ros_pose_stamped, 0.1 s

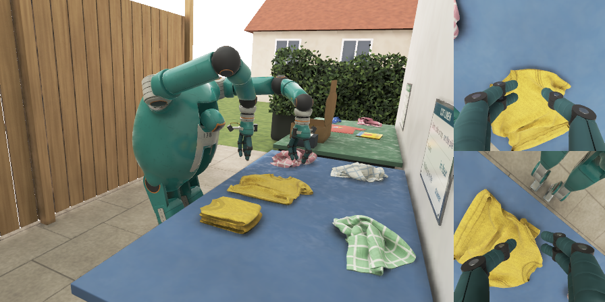R 311 0 937, 1 0 -100, -65 76 0, 39, tips 0 -30 146, 12 27 147, -12 26 147. L 521 91 936, 2 2 -100, 82 -57 0, 37, tips 0 28 146, 12 -27 147, -12 -26 147. Base. Camera 794 -1176 1290, -42 87 -26, 89 45 4
right_pose: {position: {x: 0.3109, y: -0.0002, z: 0.9374}, orientation: {x: -0.346, y: 0.938, z: -0.001, w: 0.004}}
right_gripper: {position: 0.0389}
right_thumb: {thumb_x: 0.0000, thumb_y: -0.0297, thumb_z: 0.1458}
right_index: {index_x: 0.0115, index_y: 0.0265, index_z: 0.1468}
right_middle: {middle_x: -0.0115, middle_y: 0.0261, middle_z: 0.1468}
left_pose: {position: {x: 0.5206, y: 0.0907, z: 0.9364}, orientation: {x: -0.885, y: -0.466, z: -0.012, w: 0.006}}
left_gripper: {position: 0.0373}
left_thumb: {thumb_x: 0.0000, thumb_y: 0.0282, thumb_z: 0.1460}
left_index: {index_x: 0.0115, index_y: -0.0266, index_z: 0.1469}
left_middle: {middle_x: -0.0115, middle_y: -0.0258, middle_z: 0.1466}
base: {forward: 0.0000, left: 0.0000, turn_left: 0.000}

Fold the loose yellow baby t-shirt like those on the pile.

right_pose: {position: {x: 0.3038, y: 0.0077, z: 0.9274}, orientation: {x: -0.415, y: 0.910, z: 0.000, w: 0.004}}
right_gripper: {position: 0.0253}
right_thumb: {thumb_x: 0.0000, thumb_y: -0.0242, thumb_z: 0.1443}
right_index: {index_x: 0.0115, index_y: 0.0203, index_z: 0.1453}
right_middle: {middle_x: -0.0115, middle_y: 0.0203, middle_z: 0.1453}
left_pose: {position: {x: 0.5190, y: 0.0907, z: 0.9264}, orientation: {x: -0.866, y: -0.500, z: -0.011, w: 0.006}}
left_gripper: {position: 0.0307}
left_thumb: {thumb_x: 0.0000, thumb_y: 0.0225, thumb_z: 0.1449}
left_index: {index_x: 0.0115, index_y: -0.0232, index_z: 0.1464}
left_middle: {middle_x: -0.0115, middle_y: -0.0225, middle_z: 0.1461}
base: {forward: 0.0000, left: -0.0001, turn_left: 0.000}
